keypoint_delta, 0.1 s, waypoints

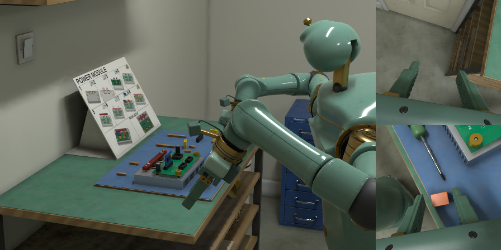R 136 641 1880, -28 87 -41, -82 1 57, 44. L 14 519 1220, -54 83 13, 24 1 97, 60. Camera 702, 0 29 96, 100 -1 0

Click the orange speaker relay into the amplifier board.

R500518500500500500500500500 L500501500500500500499499500
